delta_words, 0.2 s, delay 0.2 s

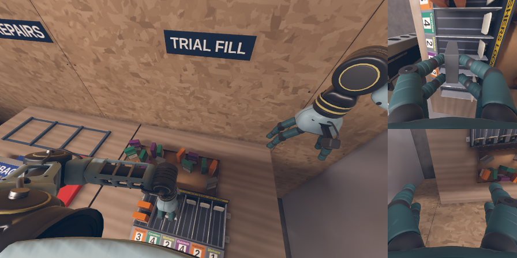R 288 342 238, 0 100 0, -95 0 30, 112, tips 19 -66 131, 19 66 131, -19 66 131, -19 -66 131. L -88 613 136, -3 99 -12, 21 13 97, 17, tips 19 16 130, 19 -18 130, -19 -17 130, -19 17 130. Base. Head 17 49. Camera 785, 0 75 66, 100 0 0

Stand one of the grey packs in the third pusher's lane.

R right 0 L down 60 tipaway 0 close 15t500494498i500509496m500509497r500491497 B500500500
